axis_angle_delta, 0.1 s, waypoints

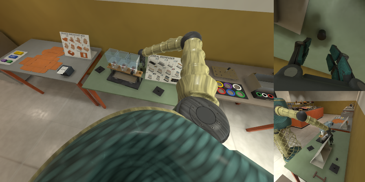R 836 -607 832, 27 -21 -94, 60 80 -1, 56. Base. Head -34 57. Camera 108 -40 1638, 45 -30 -84, -56 -83 0

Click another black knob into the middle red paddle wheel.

position: -0.8 0.5 -2.7; rotation: 0.09 -0.03 1.00 0.9
head: 1.1 -0.2
